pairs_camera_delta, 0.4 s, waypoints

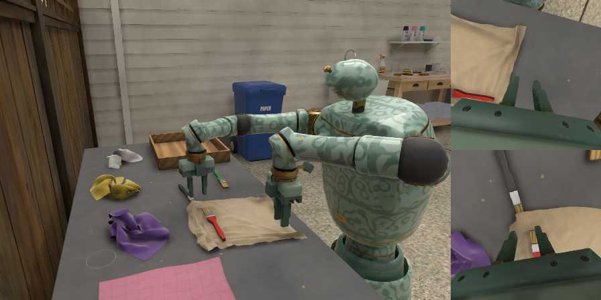R -95 145 1095, 1 95 33, 91 -14 38, 36. L 151 185 859, 0 94 33, 31 32 -90, 27. Base. Camera 563, 0 -94 -33

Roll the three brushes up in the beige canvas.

R: position x=-39 y=-14 z=+67 rotation rx=+0.2 ry=-2.7 rz=-0.9 grip=-4 | L: position x=+0 y=+0 z=+0 rotation rx=-0.1 ry=+0.0 rz=+0.0 | base forward=+0 left=+0 turn_left=+0.0
